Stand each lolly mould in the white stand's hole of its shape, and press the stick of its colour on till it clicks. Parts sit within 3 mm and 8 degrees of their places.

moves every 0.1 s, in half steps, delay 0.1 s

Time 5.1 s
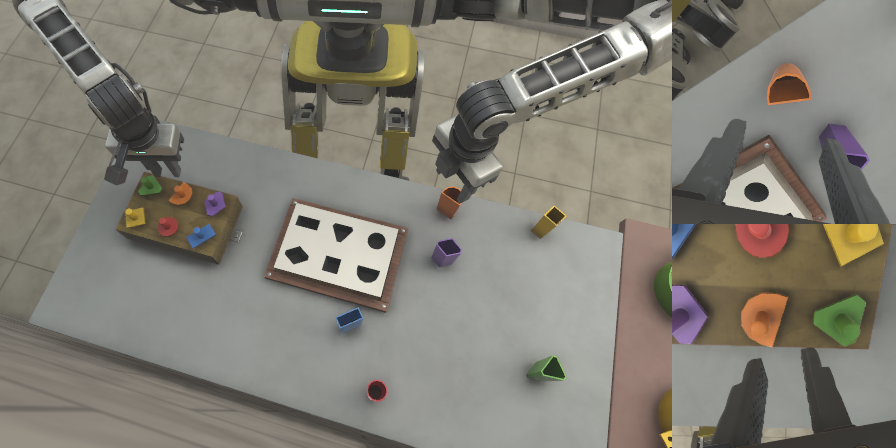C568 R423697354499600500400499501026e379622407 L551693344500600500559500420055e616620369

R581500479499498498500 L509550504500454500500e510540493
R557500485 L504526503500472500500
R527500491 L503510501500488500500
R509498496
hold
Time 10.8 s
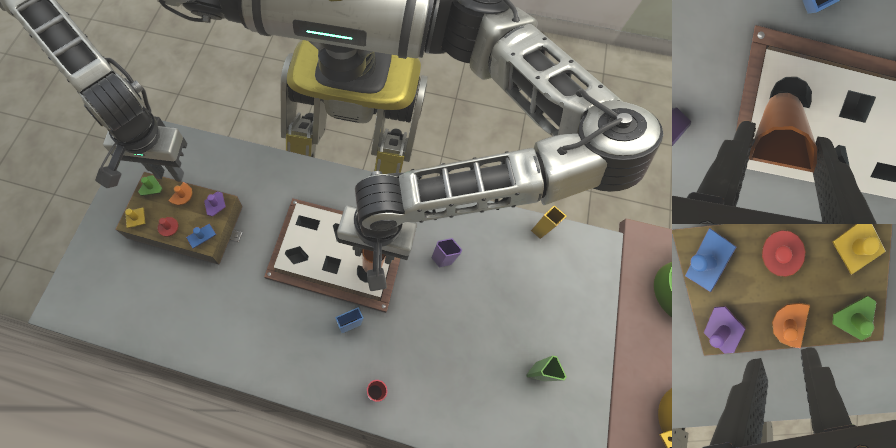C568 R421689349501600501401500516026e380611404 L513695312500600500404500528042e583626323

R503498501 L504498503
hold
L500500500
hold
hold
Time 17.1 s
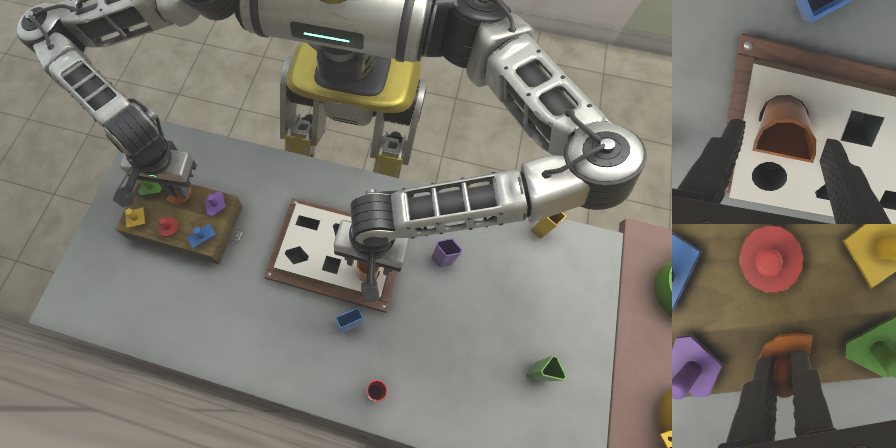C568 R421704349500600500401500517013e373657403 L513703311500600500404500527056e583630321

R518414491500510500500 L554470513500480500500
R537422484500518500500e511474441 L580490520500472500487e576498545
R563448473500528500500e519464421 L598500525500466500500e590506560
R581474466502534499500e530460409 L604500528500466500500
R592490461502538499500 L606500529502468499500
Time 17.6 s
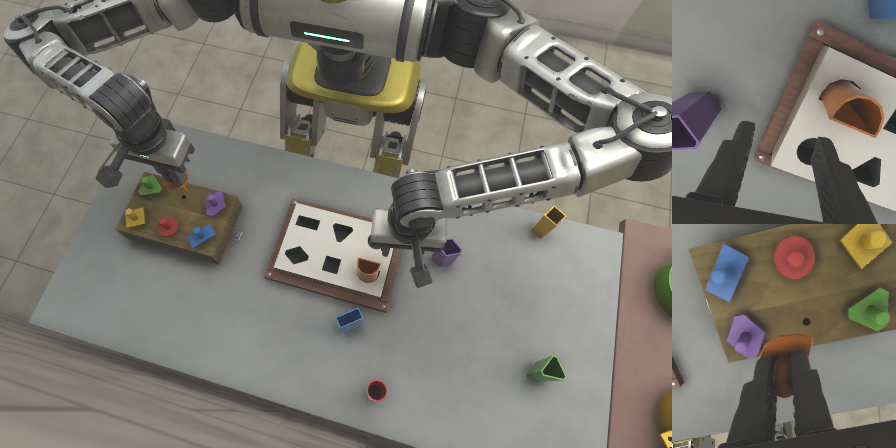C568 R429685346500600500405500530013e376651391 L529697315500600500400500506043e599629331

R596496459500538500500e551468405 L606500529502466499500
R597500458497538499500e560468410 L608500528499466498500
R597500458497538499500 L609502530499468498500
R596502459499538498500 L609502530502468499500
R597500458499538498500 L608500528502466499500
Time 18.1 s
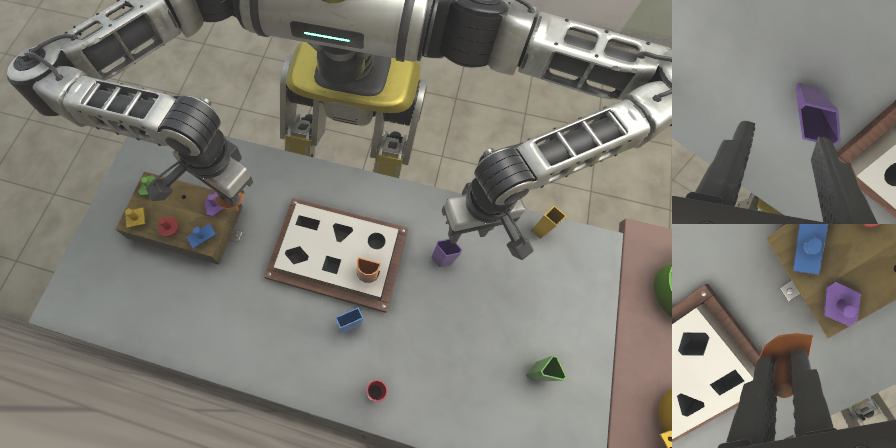C568 R458684334500600500423499564013e395643360 L562698324499600499404499472043e625644366

R597500458499538498500 L607500527501466497500
R596500459500538500500 L608500528501466497500e505560609
R595500457500538500500 L604502528500466500500e496548603
R596500459497538499500 L596506526500468500500e494510586
R596500459497538499500 L574514519501474497500e496488564
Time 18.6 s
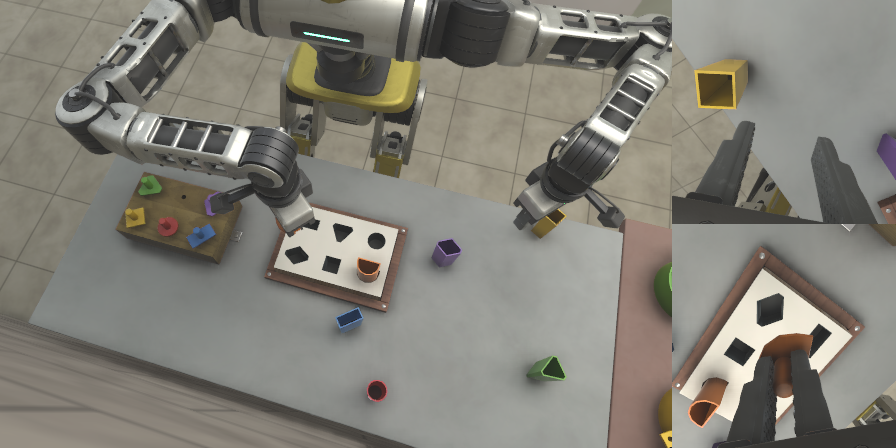C568 R482684323499600501448499586013e415642347 L588698331499600500416499445043e627657391

R595500457499536498500 L546520511501482497500e496494538
R591500459499536498500 L521514503e498496514
R582502463497536499500 L507504501500498500500
R560510472497530499500
R538516481499520498500 L498500501
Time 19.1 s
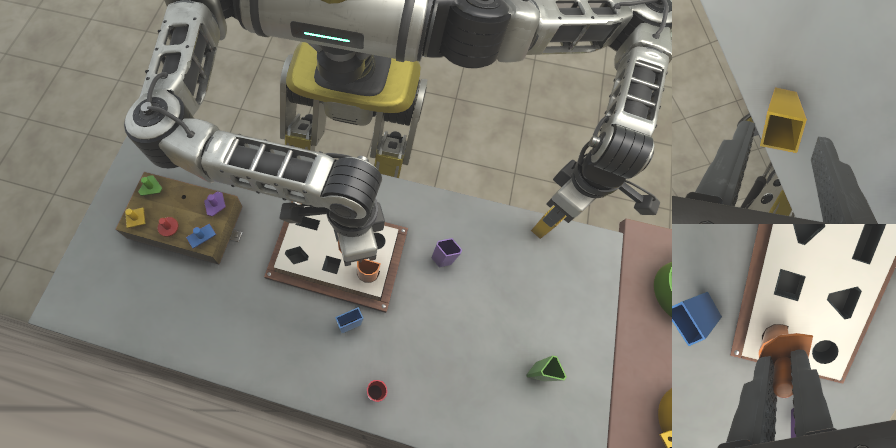C568 R507684312500600500481500598013e442639341 L599701334500600500425500434043e626655401

R517512489499510498500
R504504498500504500500
hold
hold
R498512501
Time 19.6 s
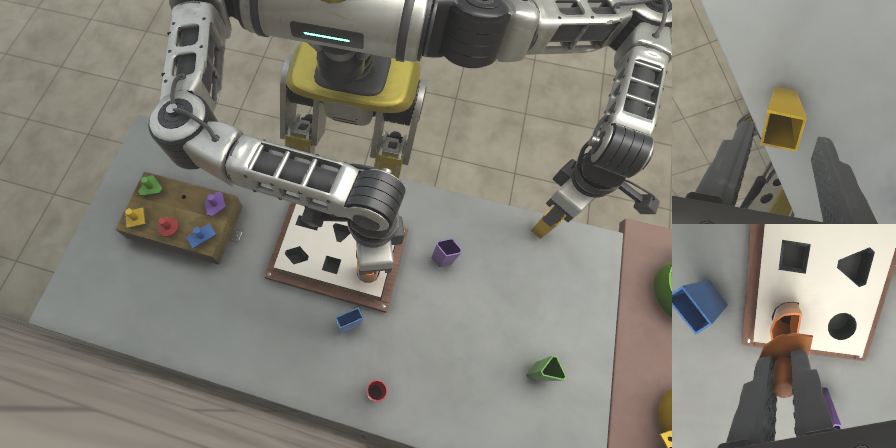C568 R512687310500600500491500600013e447640341 L599701334500600500425500434043e626655401

R497528504500502500500
R497542504
R498550501500502500500
R500548500 L502506499
R500540500 L501514497
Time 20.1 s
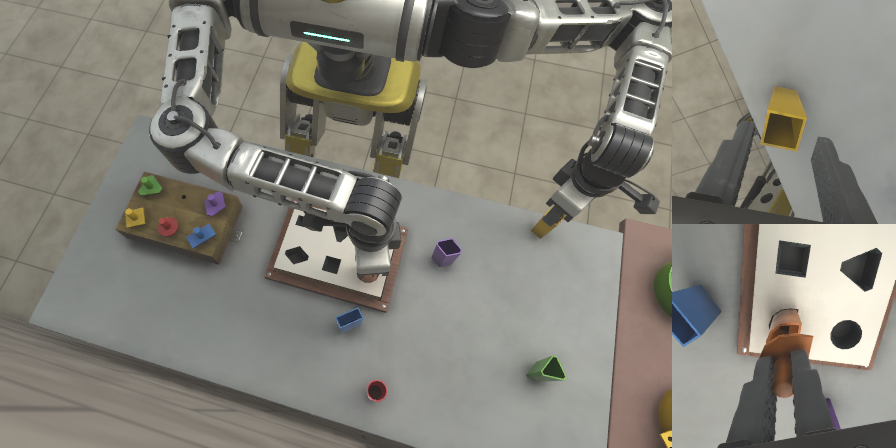C568 R512694311500600500492500600013e446644341 L599701334500600500425500434043e626655401

R498530501 L502518499500498500500
R498524501 L502518499
R500526500 L502518499
R500530500 L500518500
R499526503 L500516500
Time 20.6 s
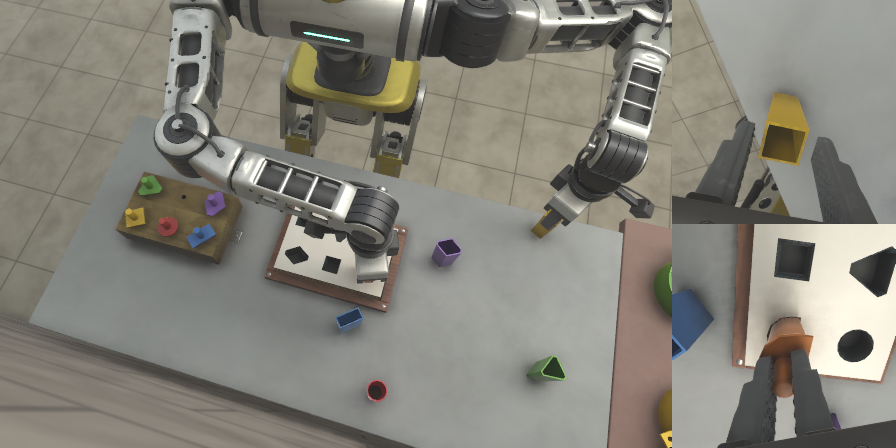C568 R512701310500600500493500600013e446648341 L599706334500600500426500433043e626655401

L501514497
R500514500 L501510497
R500502500 L499508498
hold
R499500503
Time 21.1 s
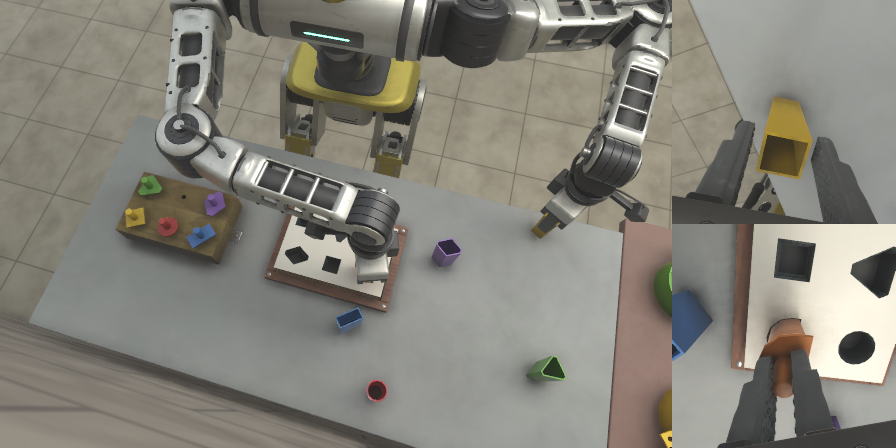C568 R512702310500600500493500600013e447648341 L599709334500600500426500433043e626654401

R499500503500500500514 L500498500500500500483
hold
hold
hold
R502498499 L500498500
R502486499 L497484499
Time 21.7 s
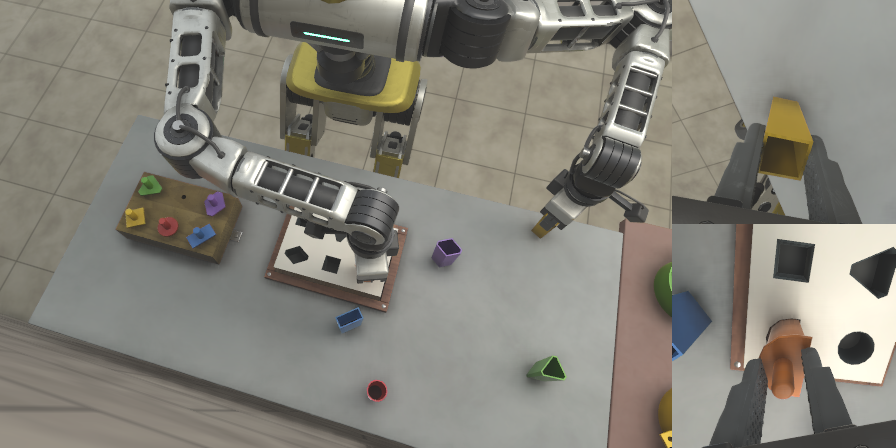C568 R512702311500600500493500600027e446648341 L599709334500600500426500433029e626654401

R500470500 L490466498500498500500e500506491
R496450502 L472442494500496500500e504506476
R490440503 L453422490500492500500e507492452
R470454506500498500500 L436418489502490499500e509484433
R447474511 L427420488502490499500e505476417
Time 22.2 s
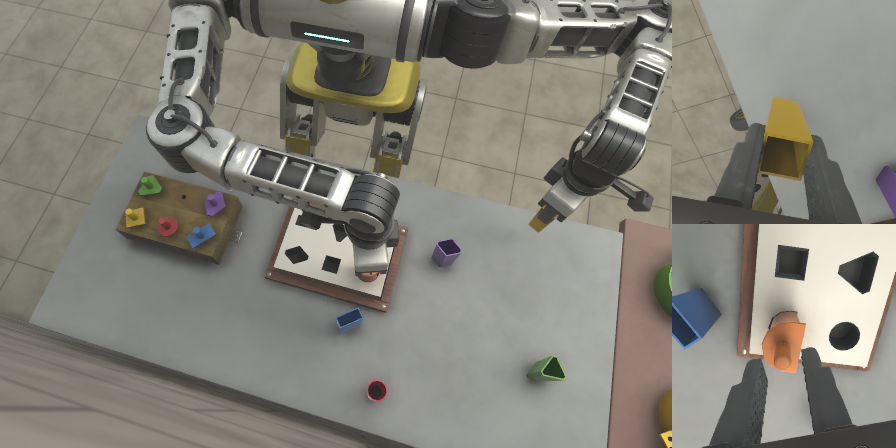C568 R510691311500600500492500600027e445643341 L592694333500600500429500430029e627654396

R421490517500498500500 L419424485500490500500e500466406
R403500522502496499500 L414432485500490500500e495458400
R396502525502496499500 L406450482500488500500
R396500525 L398468480500488500500
R395500523501498502500 L394484480501486502500
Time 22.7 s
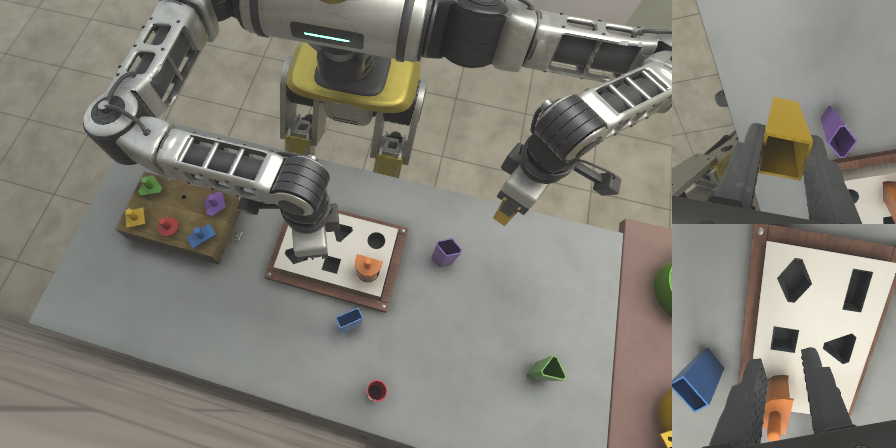C568 R486689317501600500489500599027e423642344 L568677328501600500436500423029e626644370

R395500523501496502500 L392496480501486502500
R396500525 L391500479498486501500e436452400
R396500525500496500500 L391500479498486501500e427452407
R396502525 L391500479499486503500e418456416
R396502525503496501500 L391502479501486502500
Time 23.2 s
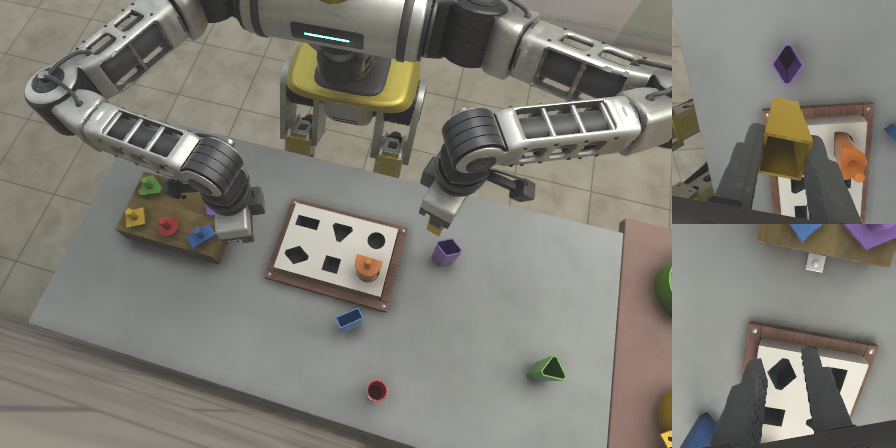C568 R457688323500600499486501599027e398644358 L538675323501600500446500416029e610631341

R395500523503496501500 L391502479501486502500
R395500523 L391500479498486501500
R396500525500498500500 L391500479498486501500
R396500525500496500500 L394506480499488503500e400484461
R395502523501496502500 L411526482499488503500
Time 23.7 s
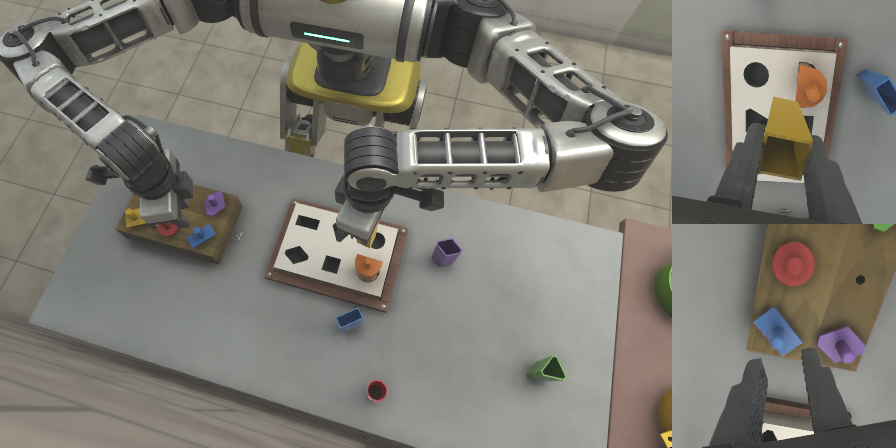C568 R429689330501600500483500599027e380645380 L508676318500600500458501409029e582623323

R397506522501496502500 L432550485498486501500
R403524522 L461576488498486501500
R414542521500498500500 L484588495500486500500
R436544514 L499572498500490500500
R460534509501498502500 L502546499498494501500
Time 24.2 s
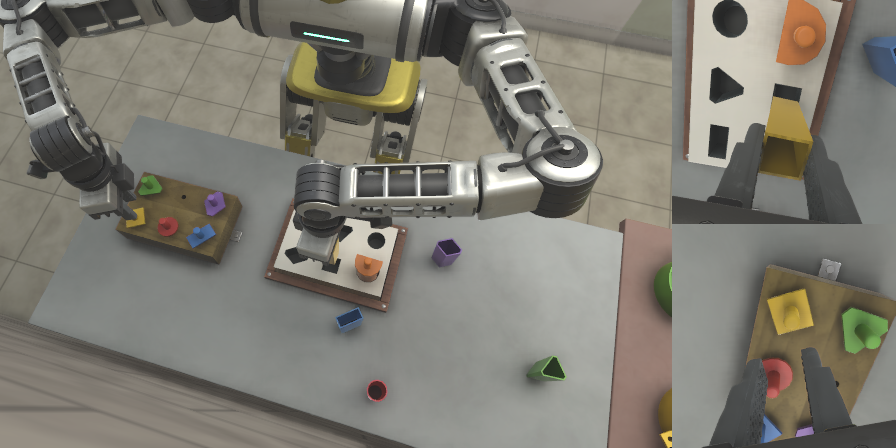C568 R403695336501600500481500598027e373646400 L495693315501600501470501405029e566628316

R480520505 L502522499498496501500
hold
hold
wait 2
R503510501 L499508498
R503522501 L499518498501498502500
